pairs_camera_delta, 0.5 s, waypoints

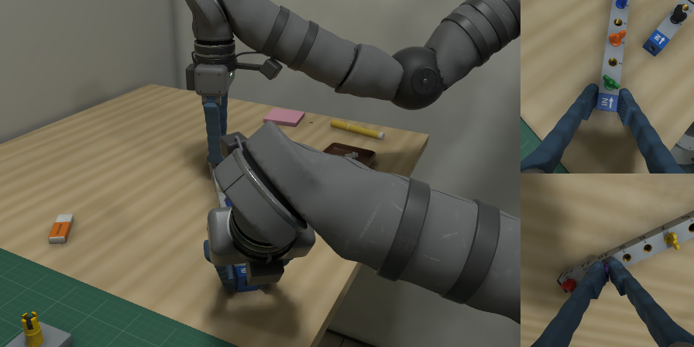R -72 -34 851, -1 89 45, -11 45 -89, 4. L -17 122 610, -12 46 88, 98 -8 17, 24. Camera 1207, 1 -89 -46

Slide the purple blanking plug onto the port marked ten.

R: position x=+0 y=+3 z=+2 rotation rx=-0.1 ry=+10.2 rz=+5.3 grip=-4 | L: position x=+0 y=+0 z=+0 grip=-24
